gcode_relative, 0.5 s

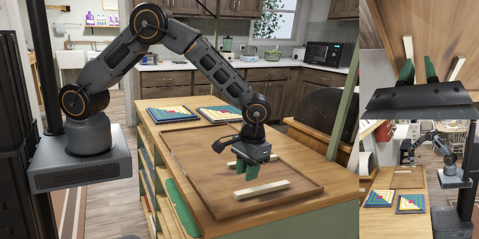R 486 -296 68, -1 0 -100, -14 99 0, 26. Base. Camera 103 -757 435, 33 88 -35, 94 -35 2

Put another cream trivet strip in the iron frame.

G91 G1 X-4.1 Y-21.0 Z-13.2 A0.2 B-0.2 C-7.9 S25.7
